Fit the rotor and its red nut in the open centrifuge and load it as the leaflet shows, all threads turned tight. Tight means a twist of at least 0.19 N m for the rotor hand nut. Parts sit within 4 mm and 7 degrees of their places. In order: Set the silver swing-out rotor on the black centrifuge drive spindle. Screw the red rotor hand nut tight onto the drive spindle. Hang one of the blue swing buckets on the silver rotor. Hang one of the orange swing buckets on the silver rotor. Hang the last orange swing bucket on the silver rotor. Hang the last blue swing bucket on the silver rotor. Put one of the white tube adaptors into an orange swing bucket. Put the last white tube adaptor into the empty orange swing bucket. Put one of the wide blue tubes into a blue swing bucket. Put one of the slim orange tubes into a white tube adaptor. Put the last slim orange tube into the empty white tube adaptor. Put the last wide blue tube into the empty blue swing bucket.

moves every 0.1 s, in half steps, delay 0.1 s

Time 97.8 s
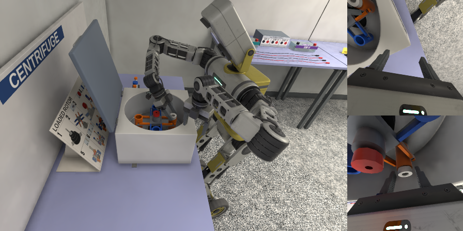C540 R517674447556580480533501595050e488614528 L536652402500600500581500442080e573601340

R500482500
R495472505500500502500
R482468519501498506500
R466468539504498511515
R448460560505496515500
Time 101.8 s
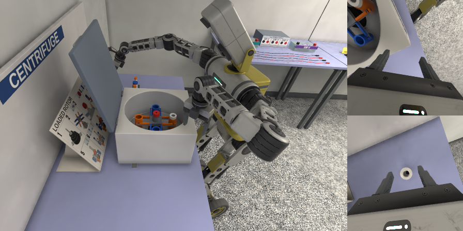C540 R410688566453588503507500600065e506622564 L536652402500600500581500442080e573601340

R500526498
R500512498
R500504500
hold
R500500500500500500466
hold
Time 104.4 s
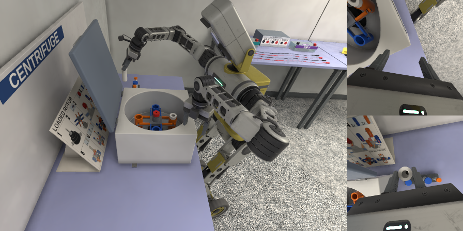C540 R445645510453588492482500598035e514610569 L536652402500600500581500442080e573601340

R551456412500490500500e474456465
R552462408500490500500
R550470406500488500500
R547482401500488500500
R543494398500488500500
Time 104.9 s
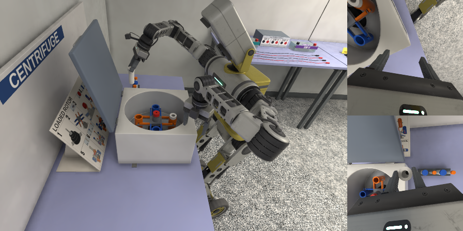C540 R459634485455588487472499596035e505599557 L536652402500600500581500442080e573601340

R539510397498488500500e466470433
R535526401498488500500e466476429
R528542404500488500500e465488426
R521554406500490500500e466498422
R518558416498490500500
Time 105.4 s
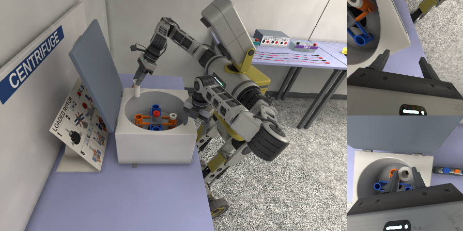C540 R468641458456588483462499592035e496594537 L536652402500600500581500442080e573601340

R517554428498490500500
R511544451
R505530472500496500500
R502514490
hold
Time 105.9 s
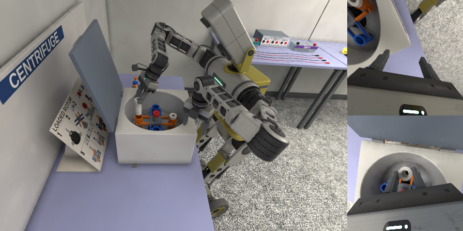C540 R471652444458588480456500590035e491597527 L536652402500600500581500442080e573601340

hold
hold
R500508500
R500516500498500500500
R500524500
R500528500
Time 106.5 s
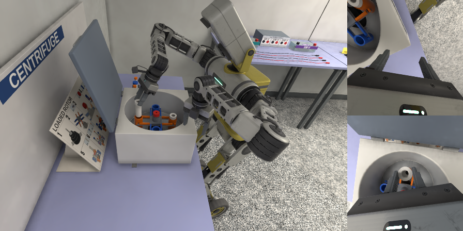C540 R471654443458588479456500590035e491598527 L536652402500600500581500442080e573601340

R500540500
R500548500
R500554500
R500552500e494520491
R500542500e495516493
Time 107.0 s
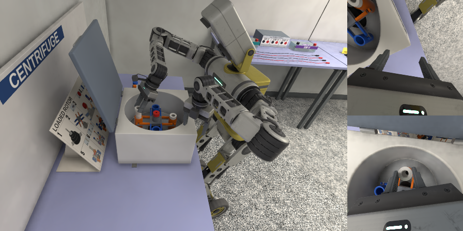C540 R471666443458588479456501590035e489604526 L536652402500600500581500442080e573601340

R500532500e496512497
R500524500
R500516500
R500508500
hold
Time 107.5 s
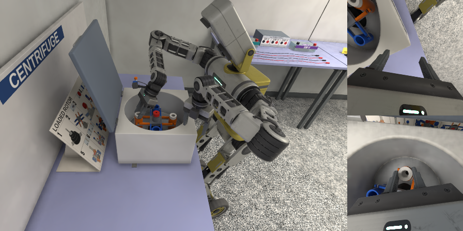C540 R471674443458588479456501590035e488607525 L536652402500600500581500442080e573601340

hold
R500500500500500500515
hold
hold
hold
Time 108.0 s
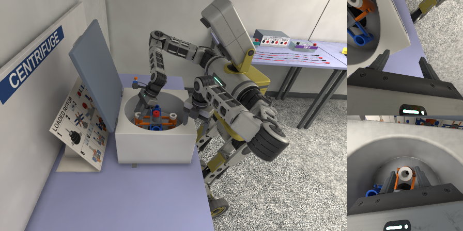C540 R471674443458588479456501590050e488607525 L536652402500600500581500442080e573601340

R500494500
R500480500
R498468510500500498500
R495462526501498496500
R492454545503496492509
R490444565506494491500
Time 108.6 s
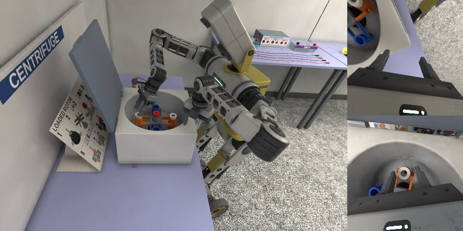C540 R471668446459589479456501590050e489604528 L536652402500600500581500442080e573601340

R487442579506492489500
R486446585506492487500
R483458590508494487500e537494572
R482476596508492487500e540502570
R483492601508492487500
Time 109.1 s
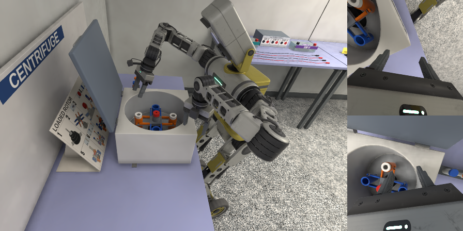C540 R467654467470594482450501587059e498602548 L536652402500600500581500442080e573601340

R483506603508492487500
R481514602510492488500
R481522600510492490500
R482528598508494489500
R484532599508494489500
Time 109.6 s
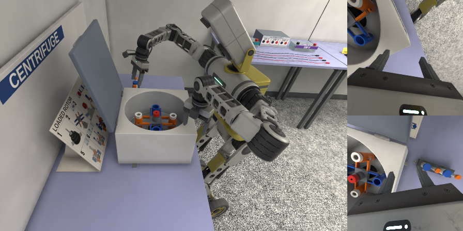C540 R463656494482597487444501583059e508608564 L536652402500600500581500442080e573601340

R482534598510492490500
R482536596510492490500
R482538594510494490500
R484540595510494492500
R486540589508492491500e518510513
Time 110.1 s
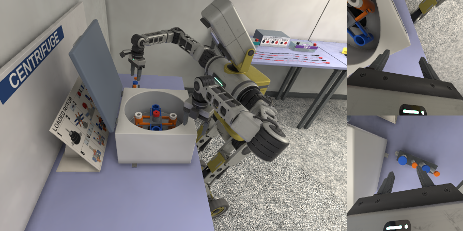C540 R458666523494600495438500578059e517616573 L536652402500600500581500442080e573601340

R486540577508494491500e507504505
R490536555507496493500
R494530531
R497518516502498498500
hold
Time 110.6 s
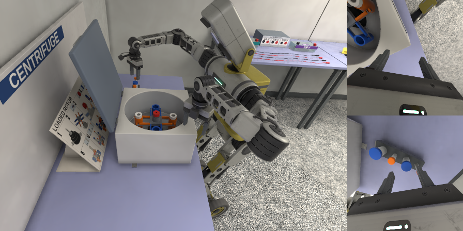C540 R455675539500600499435500576059e518617574 L536652402500600500581500442080e573601340

hold
R500500498
hold
hold
R500514500
R500528500
